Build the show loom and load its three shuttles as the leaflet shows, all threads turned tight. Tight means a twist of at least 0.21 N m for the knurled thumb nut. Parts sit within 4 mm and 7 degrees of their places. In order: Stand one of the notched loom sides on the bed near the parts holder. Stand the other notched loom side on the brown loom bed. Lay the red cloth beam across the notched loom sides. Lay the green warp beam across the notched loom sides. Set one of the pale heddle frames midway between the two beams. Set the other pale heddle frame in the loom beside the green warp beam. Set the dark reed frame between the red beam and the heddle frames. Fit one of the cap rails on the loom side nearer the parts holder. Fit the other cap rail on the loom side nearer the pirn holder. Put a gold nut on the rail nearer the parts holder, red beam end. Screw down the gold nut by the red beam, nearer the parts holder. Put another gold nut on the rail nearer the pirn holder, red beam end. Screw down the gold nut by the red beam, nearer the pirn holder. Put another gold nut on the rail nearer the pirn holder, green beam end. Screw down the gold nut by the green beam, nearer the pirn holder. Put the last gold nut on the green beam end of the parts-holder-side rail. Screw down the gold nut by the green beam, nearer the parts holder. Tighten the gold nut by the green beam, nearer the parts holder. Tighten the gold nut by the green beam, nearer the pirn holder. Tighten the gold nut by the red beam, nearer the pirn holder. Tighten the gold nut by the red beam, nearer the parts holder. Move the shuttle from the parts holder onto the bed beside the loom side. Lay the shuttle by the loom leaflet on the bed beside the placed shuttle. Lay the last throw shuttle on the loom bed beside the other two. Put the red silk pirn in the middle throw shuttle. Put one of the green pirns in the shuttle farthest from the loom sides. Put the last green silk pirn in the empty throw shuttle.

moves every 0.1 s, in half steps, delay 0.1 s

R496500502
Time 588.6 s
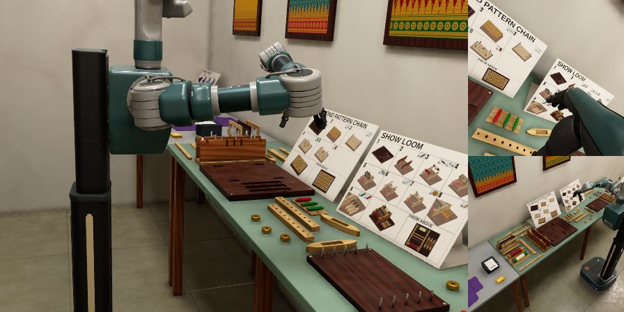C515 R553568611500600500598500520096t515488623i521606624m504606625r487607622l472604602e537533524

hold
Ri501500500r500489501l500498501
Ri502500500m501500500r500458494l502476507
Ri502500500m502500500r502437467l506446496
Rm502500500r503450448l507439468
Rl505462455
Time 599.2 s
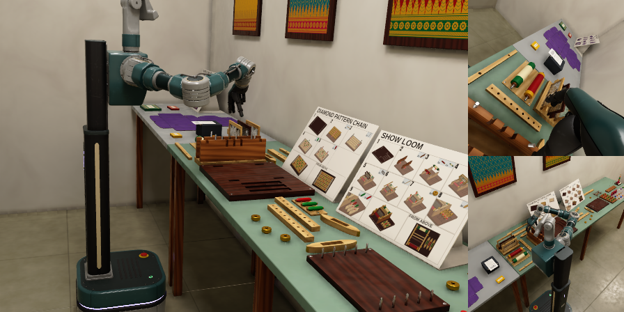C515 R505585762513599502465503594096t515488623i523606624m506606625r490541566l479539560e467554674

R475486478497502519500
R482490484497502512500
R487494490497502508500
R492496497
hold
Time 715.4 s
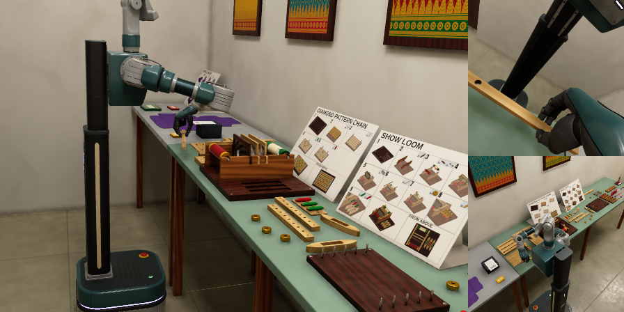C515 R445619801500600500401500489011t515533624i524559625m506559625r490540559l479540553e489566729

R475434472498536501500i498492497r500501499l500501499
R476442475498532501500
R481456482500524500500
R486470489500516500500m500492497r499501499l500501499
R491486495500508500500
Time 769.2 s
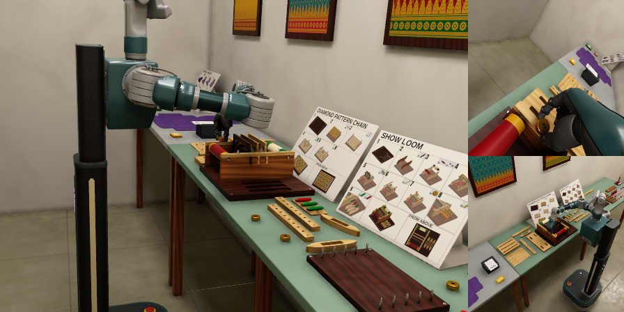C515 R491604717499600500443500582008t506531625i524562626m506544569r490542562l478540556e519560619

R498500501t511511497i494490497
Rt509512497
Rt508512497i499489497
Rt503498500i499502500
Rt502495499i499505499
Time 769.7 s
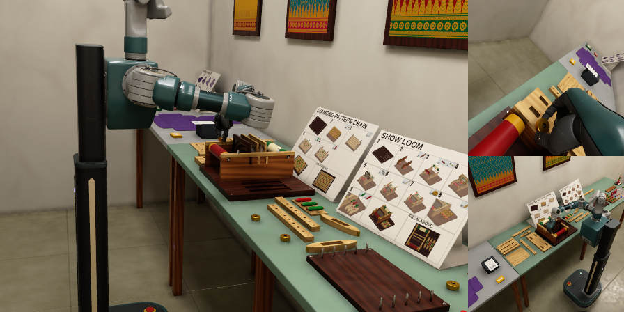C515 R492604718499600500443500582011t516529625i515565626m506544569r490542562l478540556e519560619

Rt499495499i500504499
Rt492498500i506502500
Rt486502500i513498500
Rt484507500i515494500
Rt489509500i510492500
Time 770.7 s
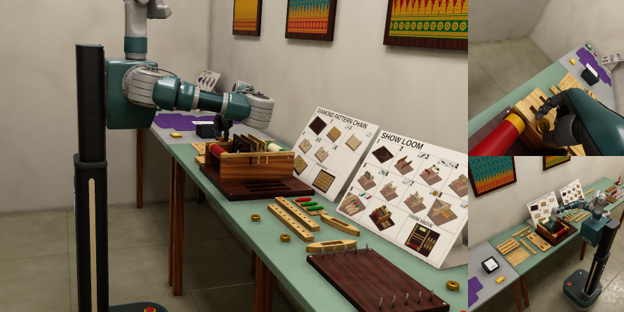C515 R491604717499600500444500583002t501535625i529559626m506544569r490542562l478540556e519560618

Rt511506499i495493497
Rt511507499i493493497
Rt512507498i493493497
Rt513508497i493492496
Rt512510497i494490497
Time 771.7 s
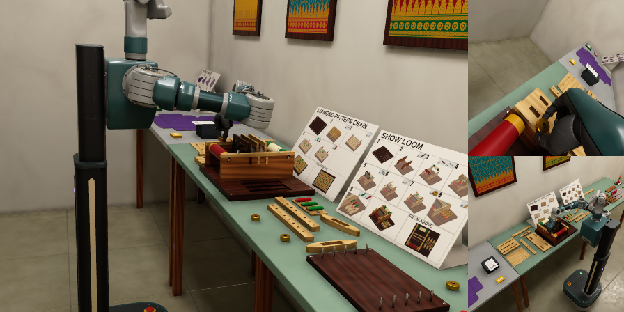C515 R491604717499600500443500582013t516527625i515566626m506544569r490542562l478540556e519560618

Rt496497500i504502500
Rt488501500i510499500
Rt484505500i515495500
Rt485508500i513493500
Rt494509500i506492500
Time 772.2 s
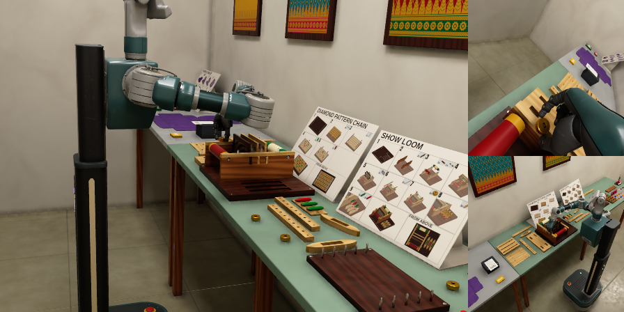C515 R491604717500600500444500583013t503527625i528566626m506544569r490542562l478540556e519560618

Rt503511499i498490498
Rt509512499i493488497
Rt511507500
hold
Rt510507499i494492497
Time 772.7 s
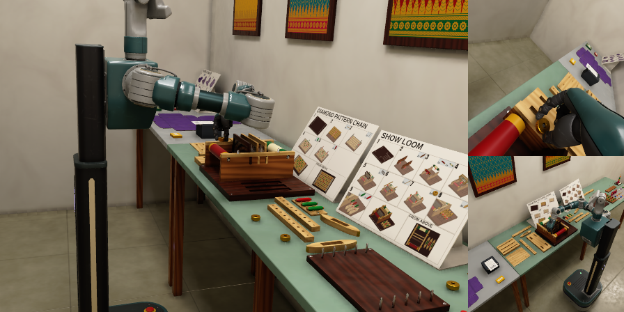C515 R491604717500600500443500583003t502534625i529559626m506544569r490542562l478540556e519560618

Rt511507498
Rt512508498i493492497
Rt513509497i493491496
Rt512510497i493491496
Rt511512496i494490496
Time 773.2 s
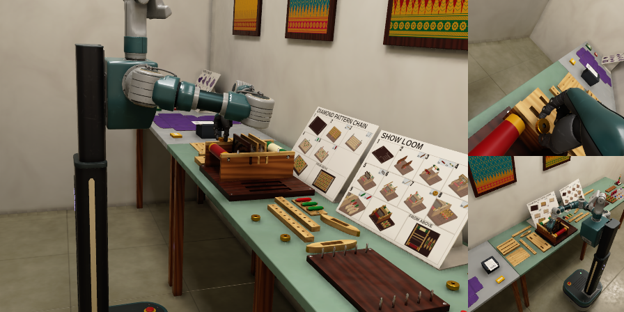C515 R491604717499600500443500582011t509528625i522564626m506544569r490542562l478540556e519560619

Rt509513497
Rt504500500i497500500
Rt502498500i499502500
Rt501496499i499504500
Rt498497499i501503499
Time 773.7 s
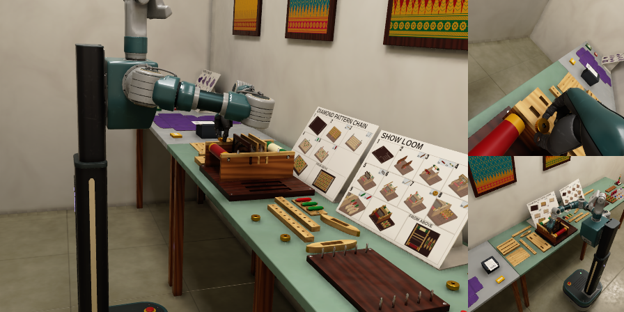C515 R491604717499600500443500582015t516526625i515567626m506544569r490542562l478540556e519560618

Rt491499500i507501500
Rt485503500i513497500
Rt485507500i515493500
Rt491509500i509492500
Rt500510500i501491499
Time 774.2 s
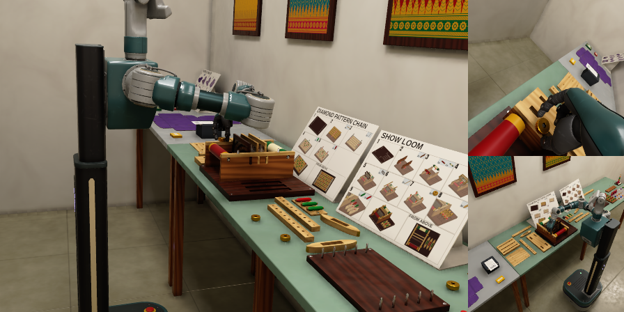C515 R491604717499600500444500583011t501528625i530564626m506544569r490542562l478540556e519560618

Rt507512499i495489498
Rt509511499i493489497
Rt510507500i495492498
R496500502t510506499i495493497
Rt511506499i495493497
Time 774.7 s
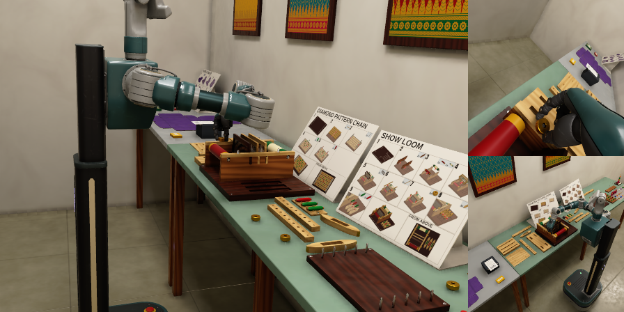C515 R491604717499600500443500582003t502534625i528559626m506544569r490542562l478540556e519560618

Rt511507498i494493497
Rt511508498i493492497
Rt512509497i493492497
Rt512510497i494491497
Ri496490497
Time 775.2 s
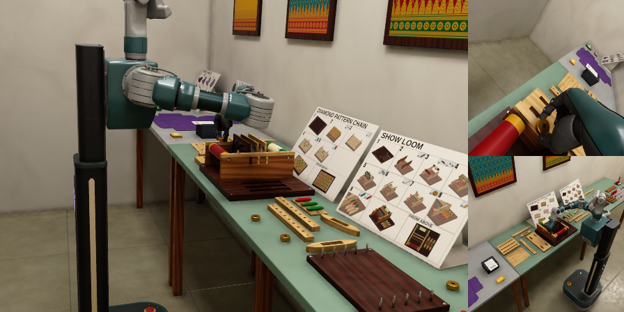C515 R491604718499600500443500582010t510529625i520563626m506544569r490542562l478540556e519560619

Rt508512497
Rt503499500i498502500
Rt502496500i498505500
Rt500496499i499505499
Rt495497499i505503499
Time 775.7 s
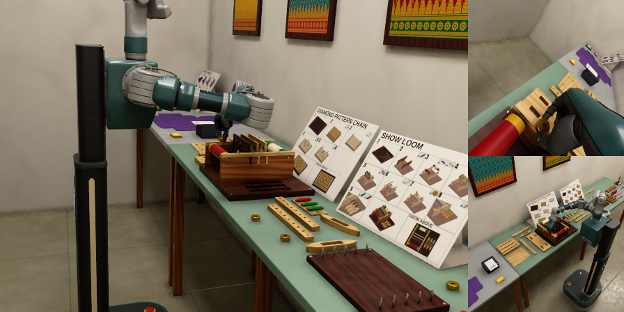C515 R491604717499600500443500582015t517526625i515567626m506544569r490542562l478540556e519560619

Rt488501500i512499500
Rt484506500i515494500
Rt487509500i511492500
Rt496509500i504491500
Rt504511499i497490498
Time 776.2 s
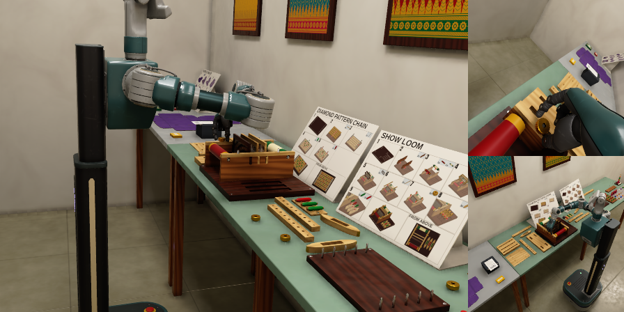C515 R491604717499600500444500583008t499530625i531563626m506544569r490542562l478540556e519560619

Rt509512499i494488497
Rt510507500i495492498
Ri495493498
Rt510506499i494493497
Rt511507498i494493497
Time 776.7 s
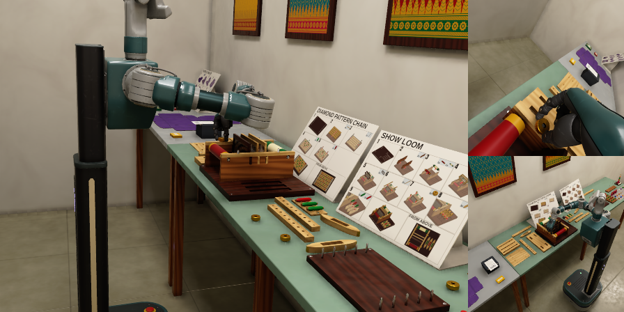C515 R491604717499600500443500583003t502534625i528559626m506544569r490542562l478540556e519560619

Rt512507497i493493496
Rt512508497i493492496
R498500501t512509497i493491497
Rt512511497i495490497
Rt511512497
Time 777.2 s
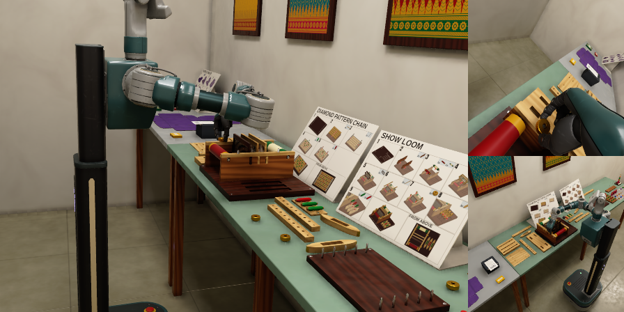C515 R491604717499600500443500582010t509529625i518564626m506544569r490542562l478540556e519560619

Rt507499500i498501500
Rt506497500i498504500
Rt504496500i498505500
Rt498497500i502503500
Rt490499500i509500500
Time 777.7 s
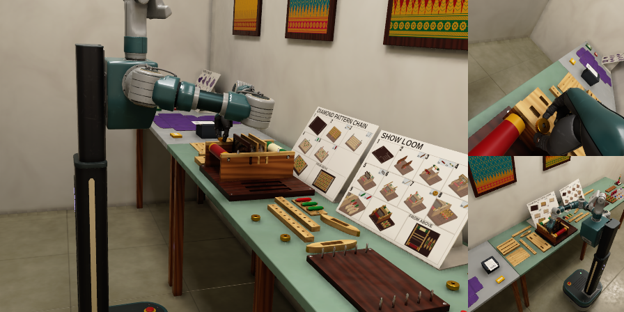C515 R492604717499600500443500582016t517525625i515568626m506544569r490542562l478540556e519560619

Rt484504500i514496500
Rt485508500i514493500
Rt492509500i507492500
Rt502510499i500490498
Rt508512499i494488497
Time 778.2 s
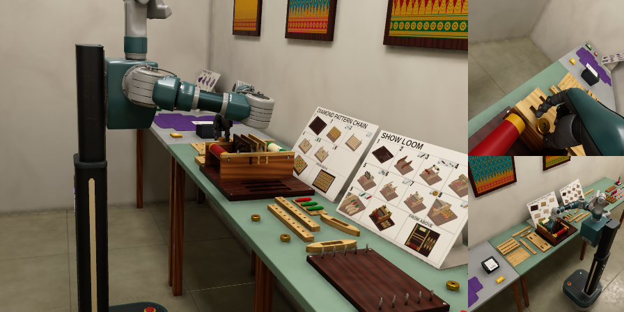C515 R491604717500600500444500583006t499532625i531561626m506544569r490542562l478540556e519560618

Rt509511499i494489497
Rt510506500i495493498
Rt510506499i495493497
Rt511506499i494494497
Rt512506498i493494497
Rt514507498i493493497
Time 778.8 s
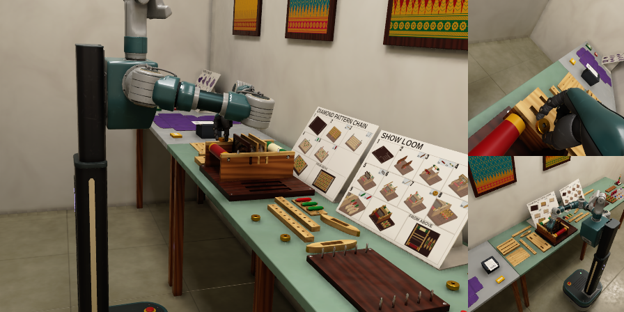C515 R491604717499600500443500582003t502534624i527559626m506544569r490542562l478540556e519560619

Rt515508498i493493497
Rt515509498i494492497
Rt515510498i495491497
Rt515511497
Rt512506499i498494498
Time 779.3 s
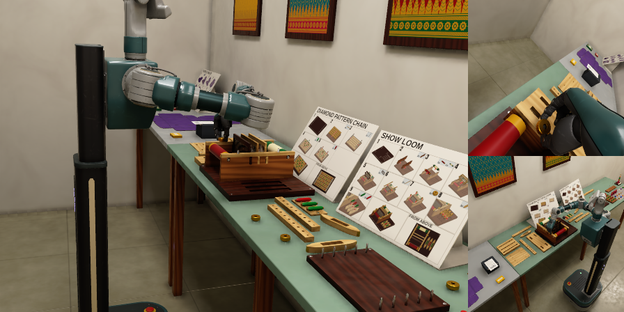C515 R491604717499600500443500582009t505530624i518563626m506544569r490542562l478540556e519560619

Rt511499500i498502500
Rt511495501i498506500
hold
hold
Rt500499500
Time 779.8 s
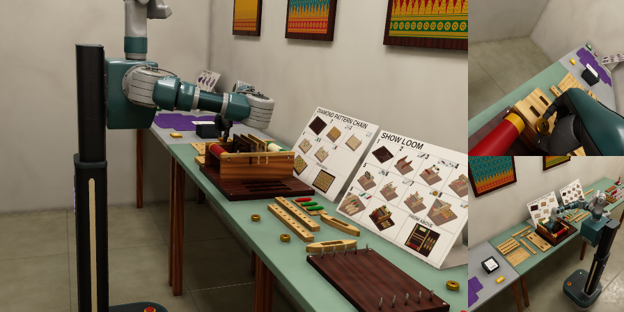C515 R492604717499600500443500582017t516524625i515568626m506544569r490542562l478540556e519560619

Ri501501500
Ri500500499
Rt499500500m500500502r500499502l500500501
Ri500501500r499500502l500500502
Rm500500502
Rt499497499i500504500m500500502r500500502l500500502
Rt499497500
Rm500500502
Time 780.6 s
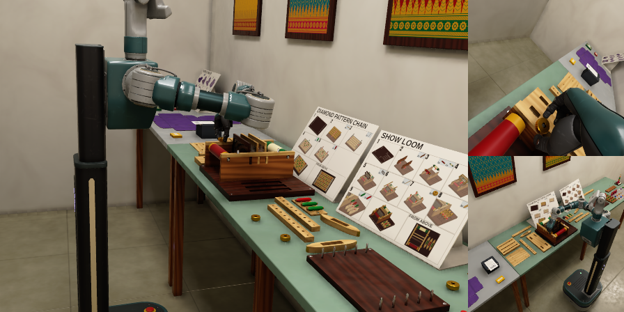C515 R491604717500600500444500583020t516523625i515571625m506544572r490542564l478540558e519560618

Rt500499500r500499501l501499501
Rm500499501
Rr500499501
R498490501
R496474502
R497450497
R500428491500502500500
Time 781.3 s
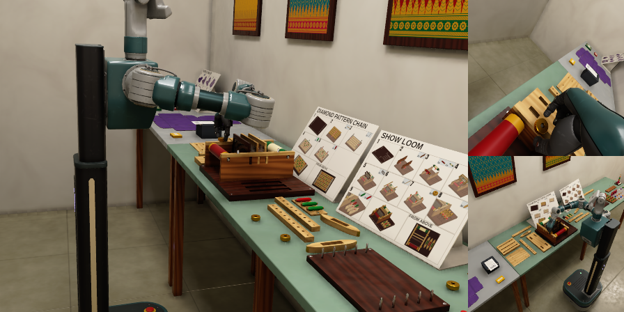C515 R492602717499600500444500583023t515521624i515573625m506543574r490540566l479539559e519559619

R506426469499506498500e506458469
R512442438500512500500e505460432
R519472409500516500500e500480400
R524502394500518500500
R525520391500520500500
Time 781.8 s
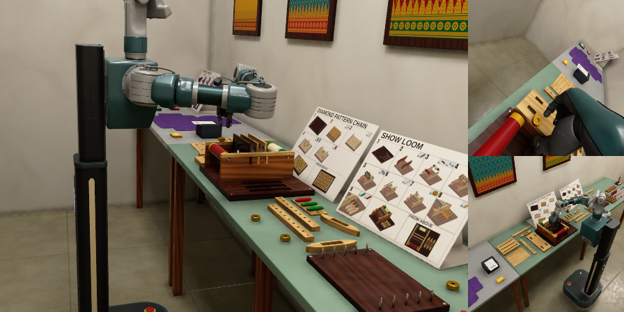C515 R494588706500600500450500586023t515521624i515573625m506543574r490540566l479539559e520551606

R523528392498520501500
R521528393498518501500
R521528393498518501500e451508382
R523528392499520498500e440500382
R523526392499520498500e431498386
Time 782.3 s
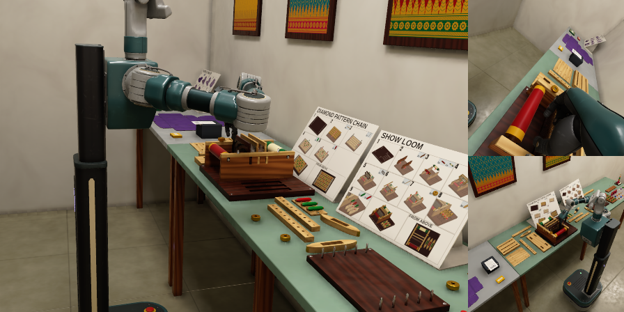C515 R501594677500600500465500594023t515521624i515573625m506543574r490540566l479539559e511554575

R522526390498520501500e422496390
R525526391498518501500
R525528391498518501500
R523528392500520500500
R523526392500520500500
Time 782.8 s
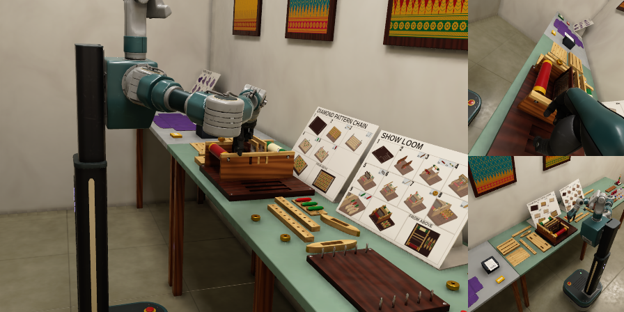C515 R508601649500600500482500598023t515521624i515573625m506543574r490540566l479539559e491553548

R523526392499520498500
R525526391497520499500
R525526391498520501500
R523526392500518500500
R523526392500518500500
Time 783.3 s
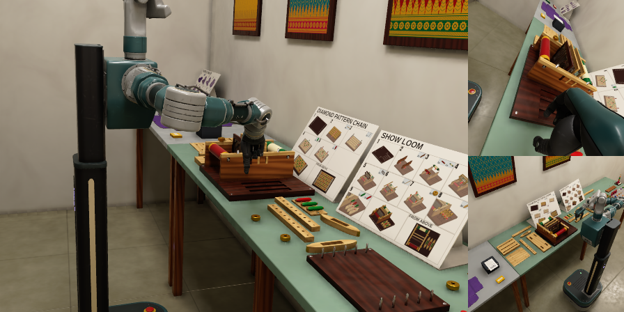C515 R514608621500600500500500600023t515521624i515573625m506543574r490540566l479539559e468547533

R524528394499518498500
R522534399497518499500
R518544416498516501500e473492492
R512554442498512501500e489506496
R506554469e505506502
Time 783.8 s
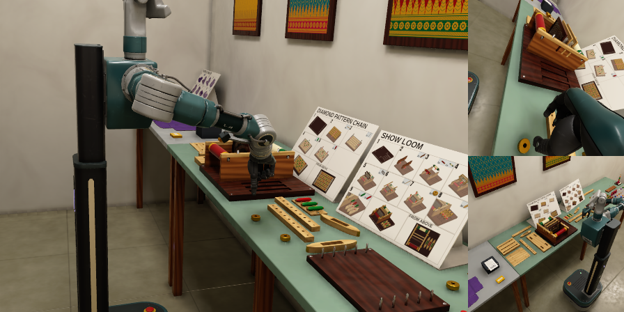C515 R520617594500600500516500599023t515521624i515573625m506543574r490540566l479539559e455541529

R500548489e512506502
R497532499
hold
R498502501
hold
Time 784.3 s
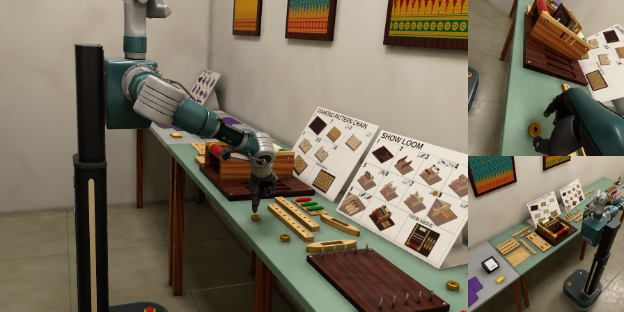C515 R521627590500600500518500598023t515521624i515573625m506543574r490540566l479539559e457543529

hold
R499508503
R499518503
R499528503502502499500
R498530501
R498528501
